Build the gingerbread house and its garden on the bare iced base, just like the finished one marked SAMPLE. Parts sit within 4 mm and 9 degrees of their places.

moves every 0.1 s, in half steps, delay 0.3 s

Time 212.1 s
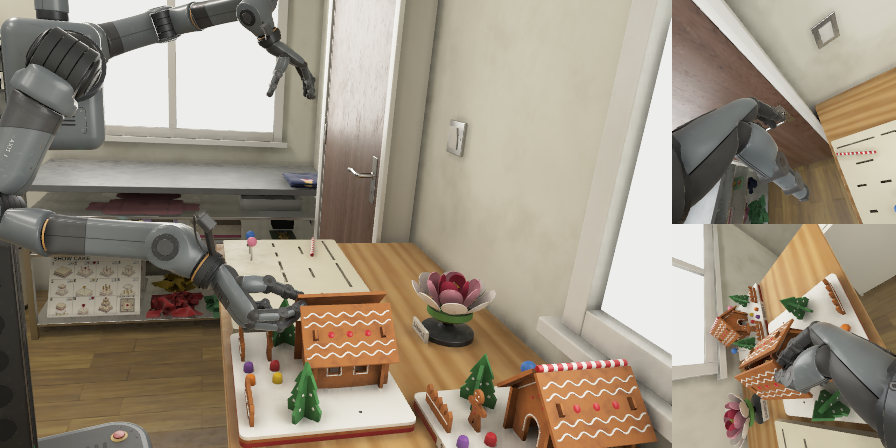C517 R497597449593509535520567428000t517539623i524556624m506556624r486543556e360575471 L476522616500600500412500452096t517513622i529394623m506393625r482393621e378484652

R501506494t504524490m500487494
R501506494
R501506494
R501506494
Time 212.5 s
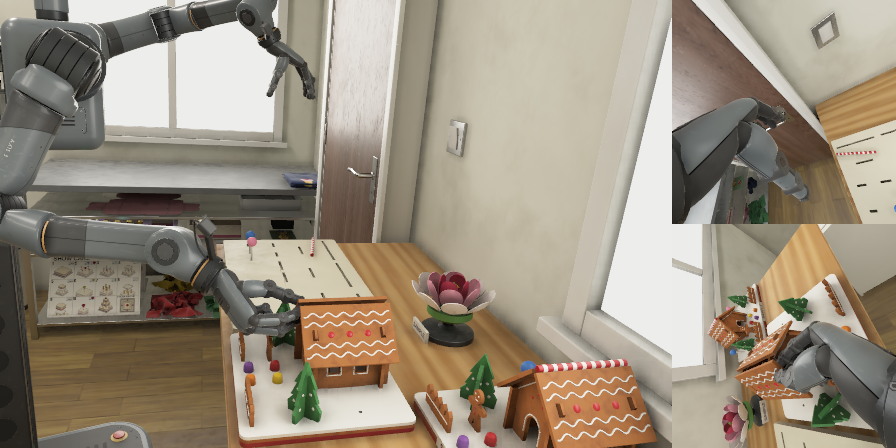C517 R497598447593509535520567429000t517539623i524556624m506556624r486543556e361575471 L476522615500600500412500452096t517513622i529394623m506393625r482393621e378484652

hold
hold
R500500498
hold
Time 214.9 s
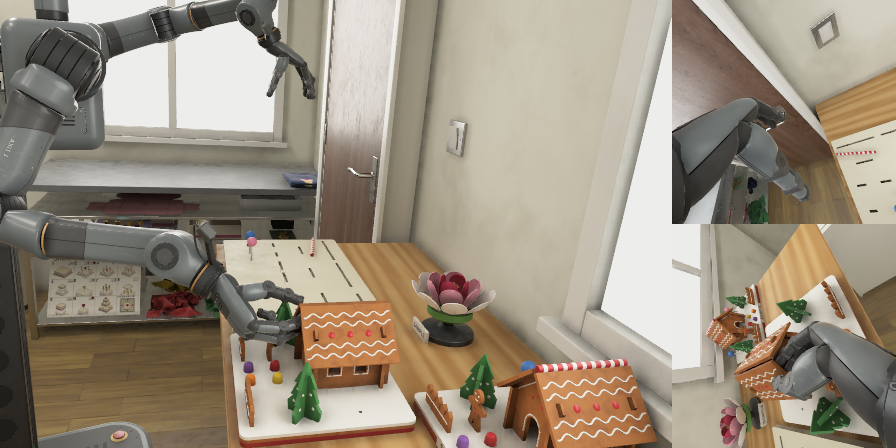C517 R497600446593510535520567429016t517530623i525563624m506563625r487540566e362575470 L476522615500600500412500452096t517513622i529394623m506393625r482393621e378484652

R477462491t500497500i500504500m500504500
R483436494t500492500i501509500m500509500
R492412497t500490500i501510500m500511500e487478464
R501400504e497478459
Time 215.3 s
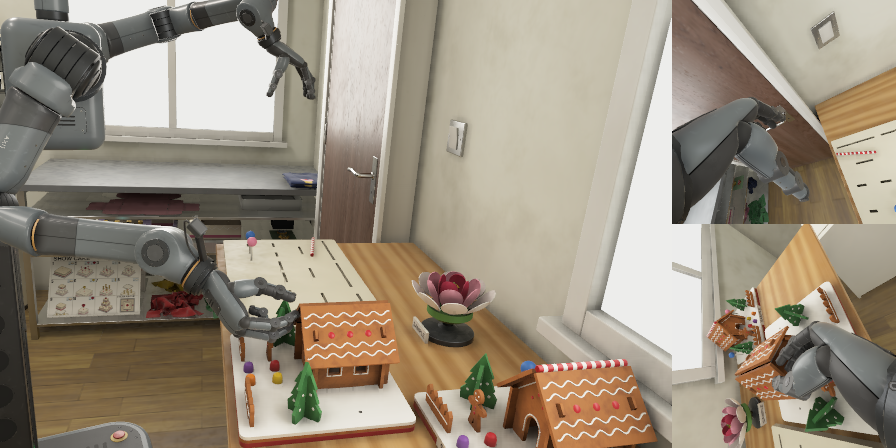C517 R494597445593510535520567429017t517530623i525563624m506563625r487540566e358574469 L476522615500600500412500452096t517513622i529394623m506393625r482393621e378484652

R506398513e509484463
R514400528496496499500m500501500e523490465
R522408543492490501500
R527426552484484502500
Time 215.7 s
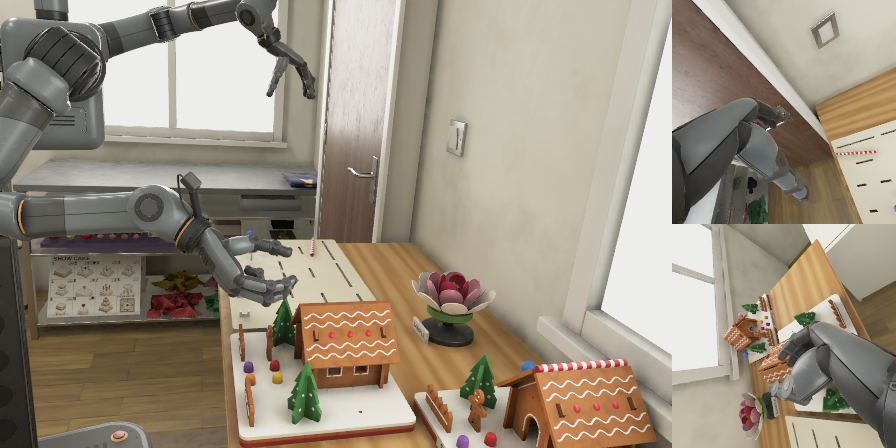C517 R492577445593510535520567429037t517520623i526573624m506574625r487540566e355569463 L475522615500600500412500452096t517513622i529394623m506393625r482393621e378484652

R529446556480480501500
R528460560478476501500e544484457
R528468564473474502500e544480456
R525476568473474502500e548480460
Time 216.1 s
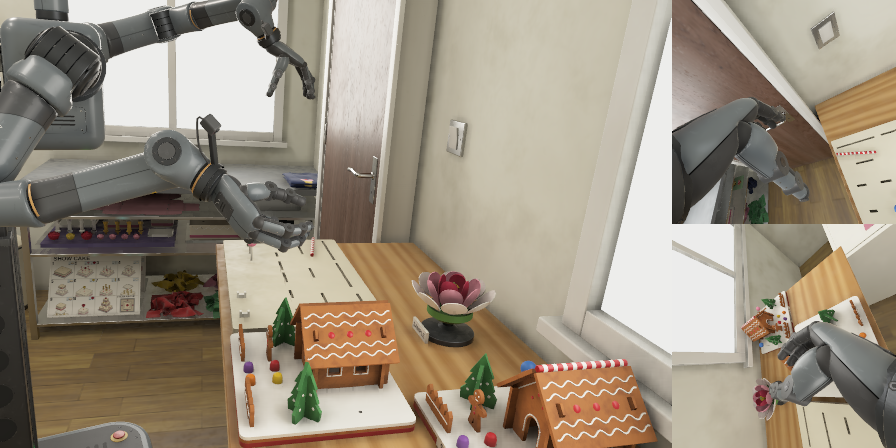C517 R497559455590514542525561425038t517520623i526574624m506574625r487540566e362567454 L475522616500600500412500452096t517513622i529394623m506393625r482393621e378484652

R525482570474474501500e549480464
R523490572475474503500e551480468
R521492571475474503500e554480473
R517494571473474502500e556478475
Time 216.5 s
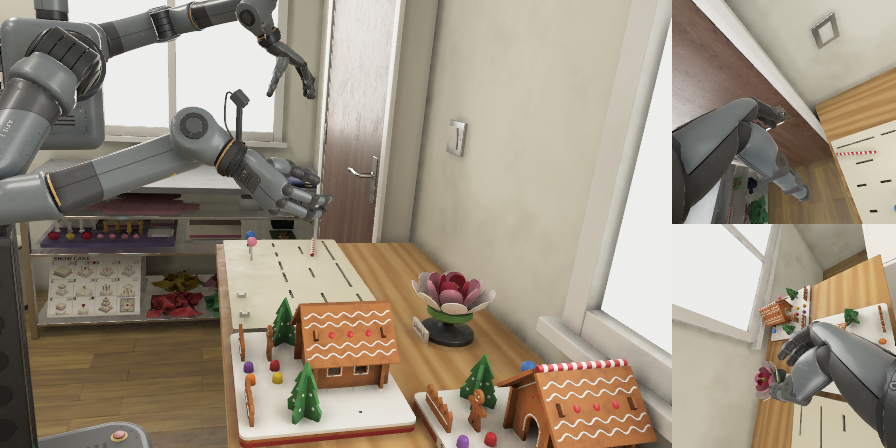C517 R503553469580525554539547421038t517520623i526574624m506574625r487540566e372563445 L475522615500600500412500452096t517513622i529394623m506393625r482393621e378484652

R514494575473474502500e558476475
R510494576473476502500e561472480
R506494575475474503500e561470482
R504492575475474503500e563468484
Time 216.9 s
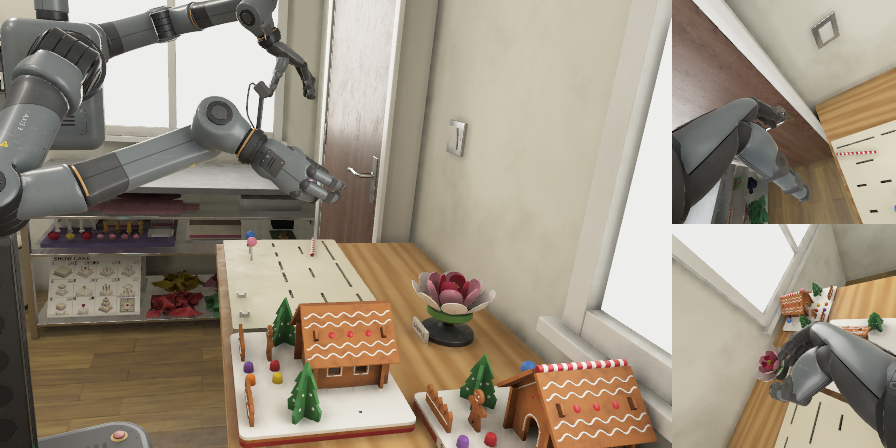C517 R508552486568539563554532422038t517520623i526574624m506574625r487540566e384559439 L476522615500600500412500452096t517513622i529394623m506393625r482393621e378484652

R500492575473474502500e566468491
R496492576473474502500e566464493
R492494578475474503500e567462497
R488494577475474503500e566460501
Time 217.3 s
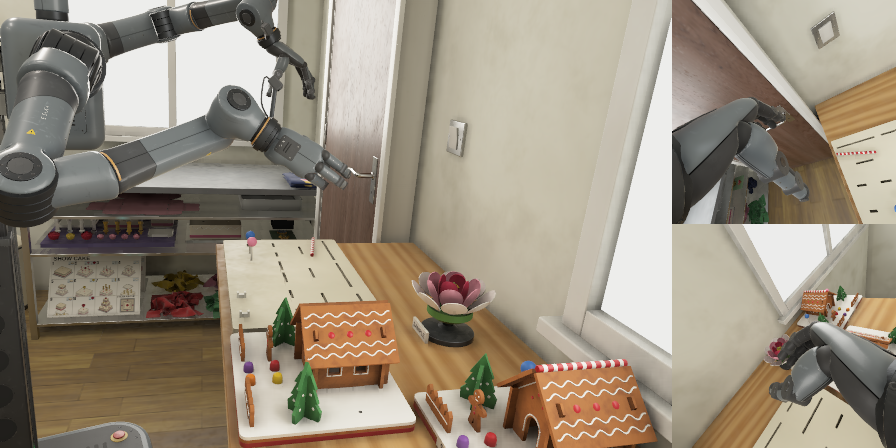C517 R509551503555552565568518429038t517520623i526574624m506574625r487540566e398553435 L475522615500600500412500452096t517513622i529394623m506393625r482393621e378484652

R484492577475474503500e568460507
R480492574473474502500e567458511
R476494573473474502500e566458517
R470494571475474503500e562462522
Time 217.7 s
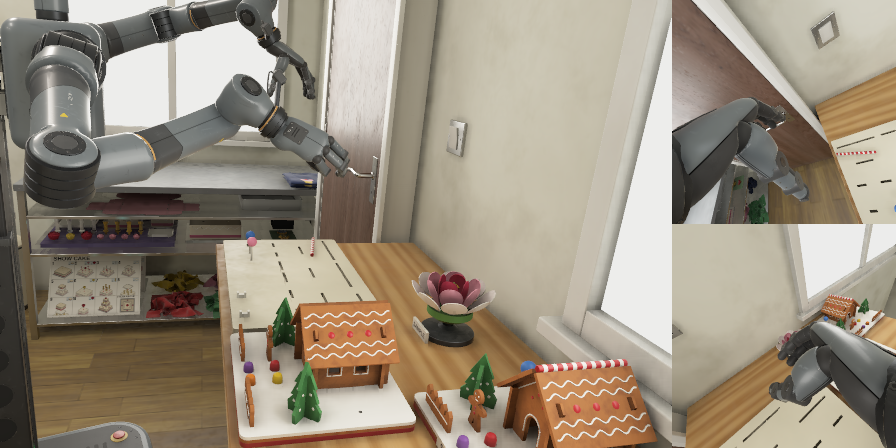C517 R507550520541566563580507441038t517520623i526574624m506574625r487540566e413544435 L476522615500600500412500452096t517513622i529394623m506393625r482393621e378484652

R467494568475474503500e561466530
R463494568473474502500e560472534
R461494565473474502500e559480542
R457494565475474505500e554490546
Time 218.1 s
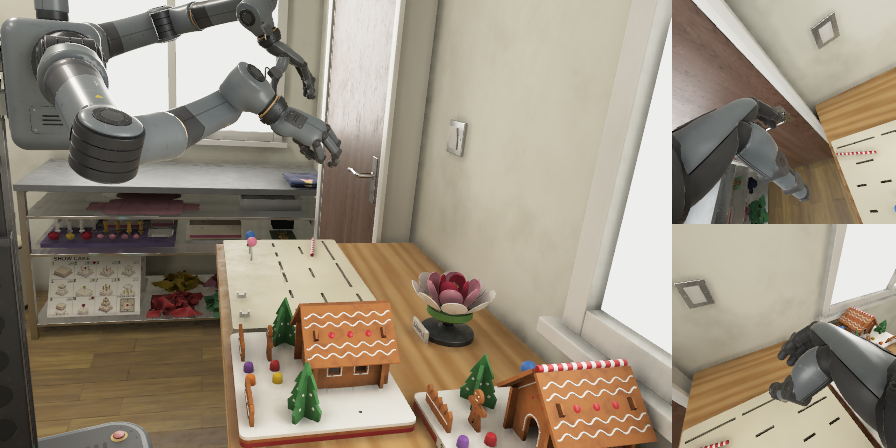C517 R501549536528579555590499457038t517520623i526574624m506574625r487540566e428536438 L476522615500600500412500452096t517513622i529394623m506393625r482393621e378484652

R455494565475474505500
R451494562475474503500
R450496560475474503500
R448500558475474503500
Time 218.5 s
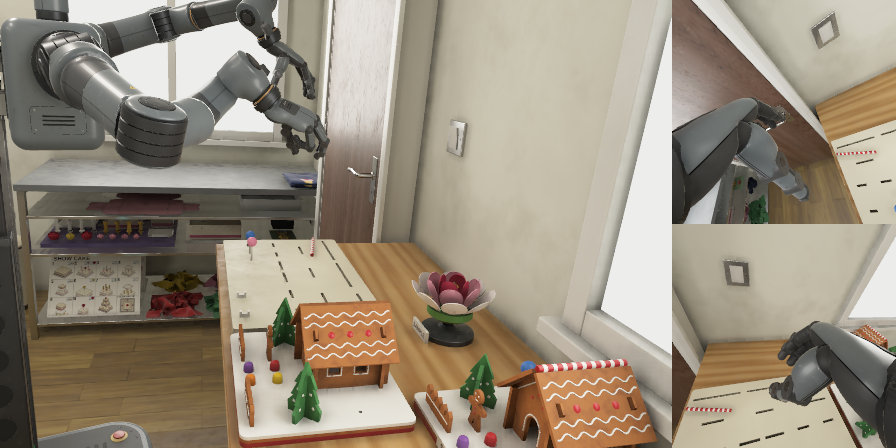C517 R492548550516589543597494476038t517520623i526574624m506574625r487540566e441531447 L476522615500600500412500452096t517513622i529394623m506393625r482393621e378484652

R446508555473474502500
R444520553473474502500
R447530547475474503500e526500562
R452540542475474503500
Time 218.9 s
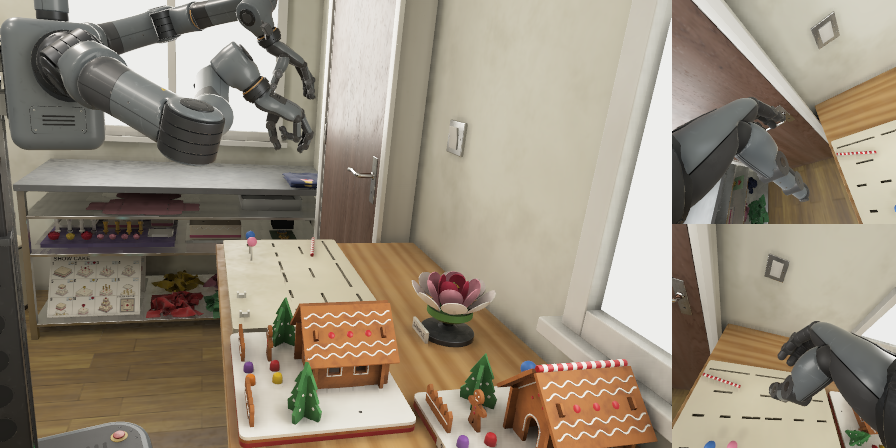C517 R480549562507596527600493496038t517520623i526574624m506574625r487540566e451532461 L476522615500600500412500452096t517513622i529394623m506393625r482393621e378484652

R454552538477476503500
R455570534483482504500
R458584531488488502500
R467594524494494501500
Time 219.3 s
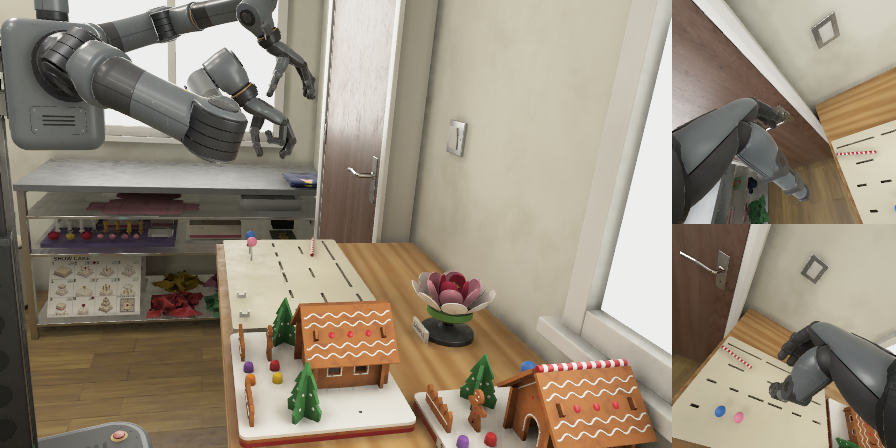C517 R469556572502600508599497517038t517520623i526574624m506574625r487540566e458533475 L475522616500600500412500452096t517513622i529394623m506393625r482393621e378484652

R473600519498498500500e486536512
R478604511e485532504
R485604508e484534502
R491596505e482532500
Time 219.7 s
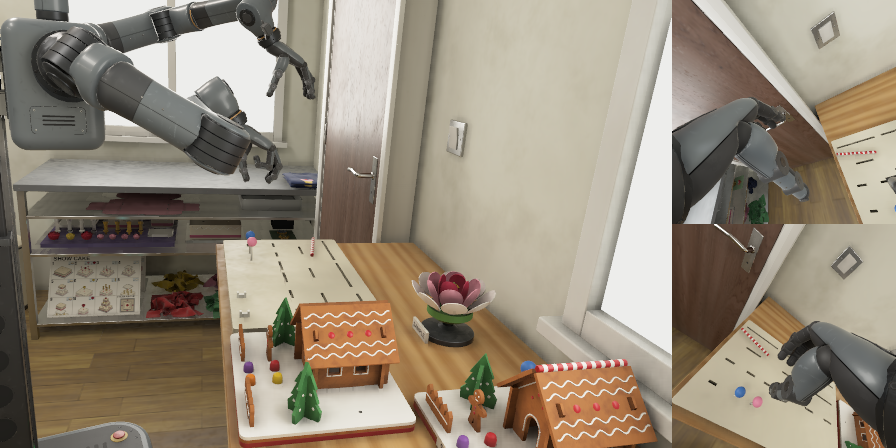C517 R461576578500600500597500524038t517520623i526574624m506574625r487540566e457540484 L475522616500600500412500452096t517513622i529394623m506393625r482393621e378484652

R496582503e484526498
R498558502
R498536500
R498518498
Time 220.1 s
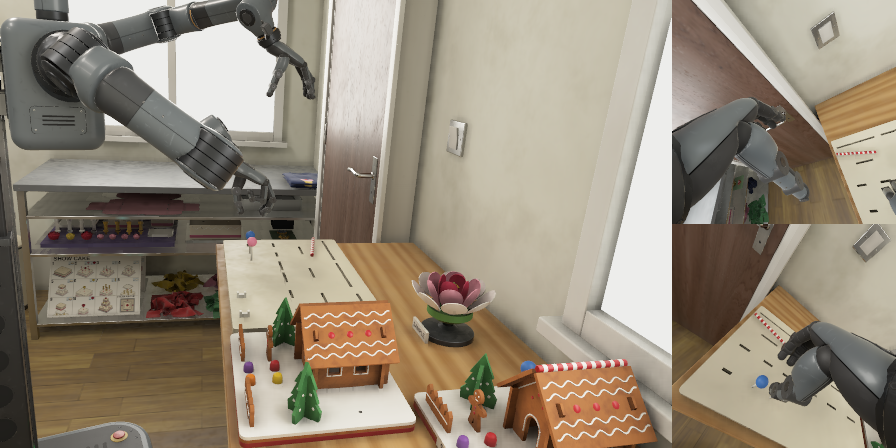C517 R458597580501600499597500524038t517520623i526574624m506574625r487540566e454547485 L476522615500600500412500452096t517513622i529394623m506393625r482393621e378484652

R500504500
hold
R500498500
hold
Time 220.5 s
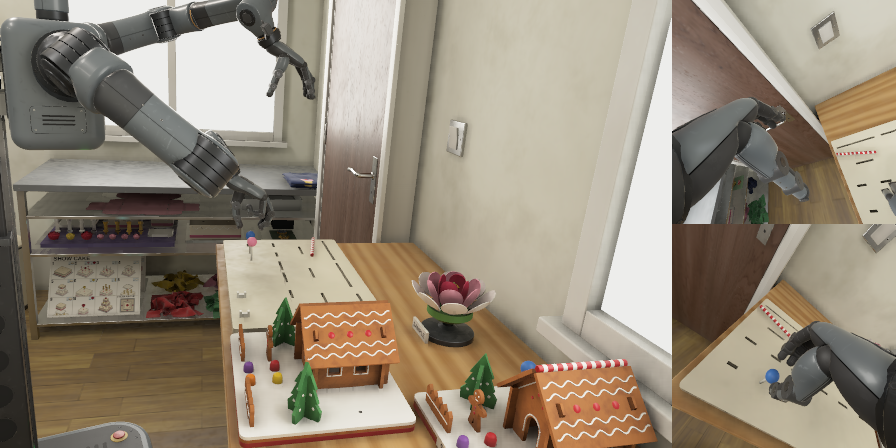C517 R458604580501600500597500524038t517520623i526574624m506574625r487540566e452550485 L475522615500600500412500452096t517513622i529394623m506393625r482393621e378484652

hold
Re488516496
R500498502e467544492
Re447566491
Re436570493
R500500500e432566497
R500498502e427562502
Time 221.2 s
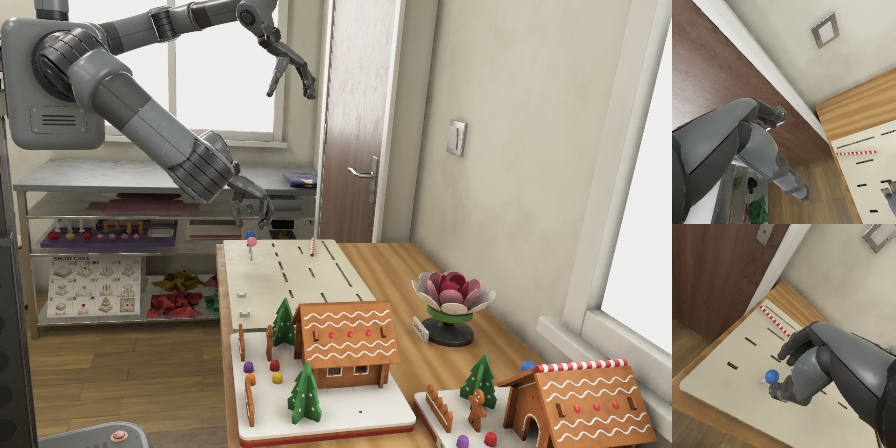C517 R458604580500600500597500524038t517520623i526574624m506574625r487540566e448554484 L476522616500600500412500452096t517513622i529394623m506393625r482393621e378484652

R500498502502500498500e422560508
Re419554513
Re419546519
R500500500e446528515
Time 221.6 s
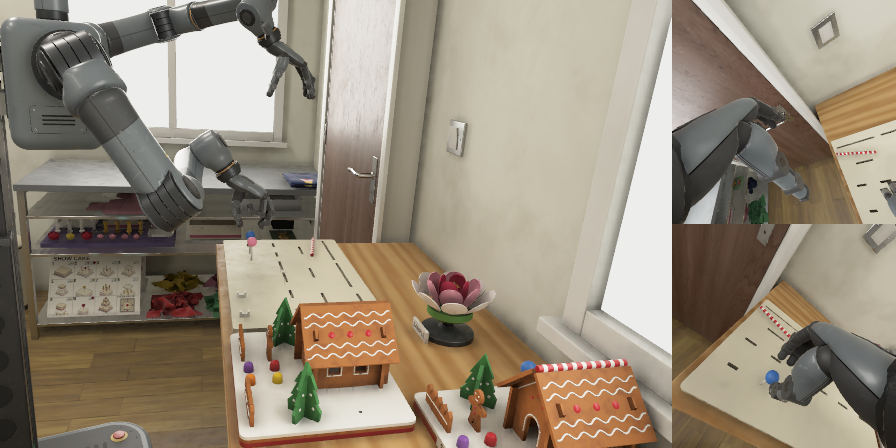C517 R458604580500600499597500524038t517520623i526574624m506574625r487540566e434569484 L476522615500600500412500452096t517513622i529394623m506393625r482393621e378484652

Re479510507
hold
hold
hold
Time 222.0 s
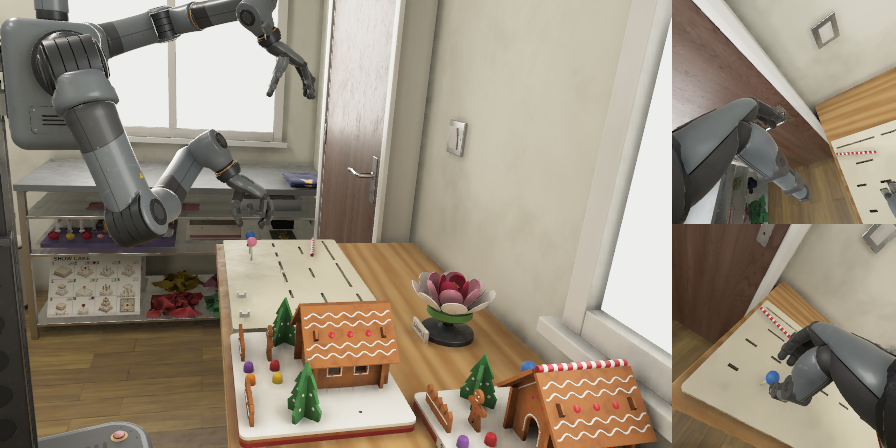C517 R458604580500600500597500524038t517520623i526574624m506574625r487540566e418578487 L475522616500600500412500452096t517513622i529394623m506393625r482393621e378484652

R500508500
R498518498
R498528498
R500532498500500502500t500503500i500498500m500497500
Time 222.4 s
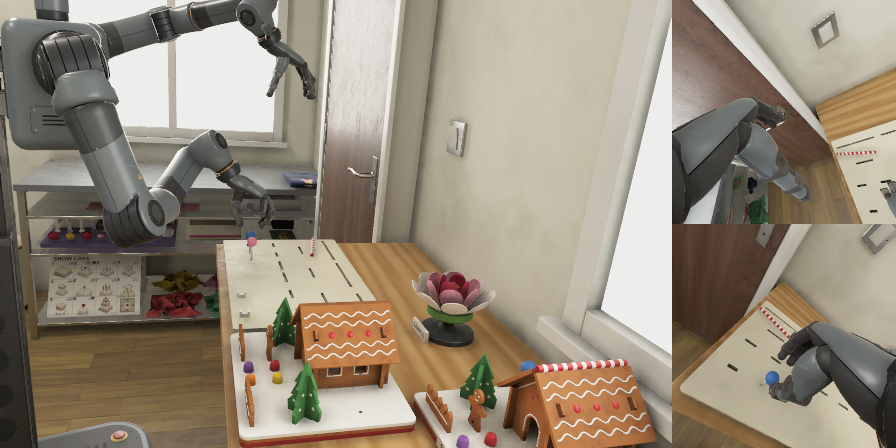C517 R458604580500600500597500524038t517520623i526574624m506574625r487540566e418578488 L476522615500600500412500452096t517513622i529394623m506393625r482393621e378484652

R500526500t500505500i500496500m500495500
R500518500t500505500m500495500
R500508500t500504500i500496500m500495500
Rt500504500i500496500m500495500
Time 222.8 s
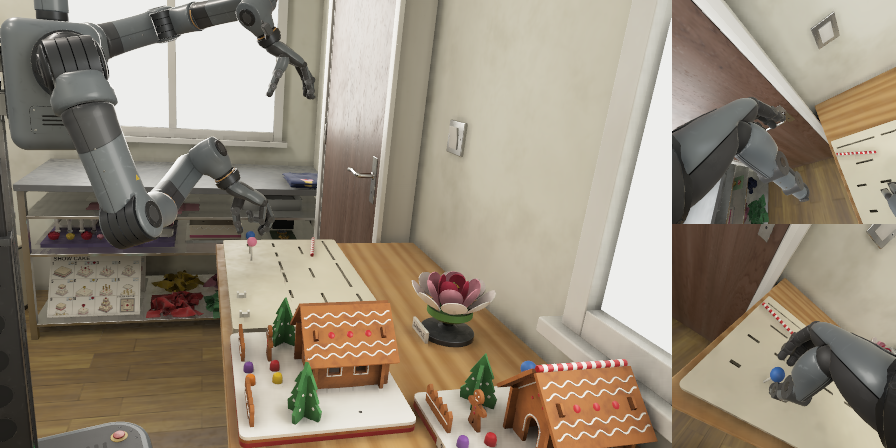C517 R458610580500600500597500524037t517520623i526573624m506574625r487540566e417579486 L475522615500600500412500452096t517513622i529394623m506393625r482393621e378484652

Ri500496500m500495500
Rt500504500i500496500m500495500
R500500500t500504500i500496500m500495500
Rt500499500i500496500m500499500
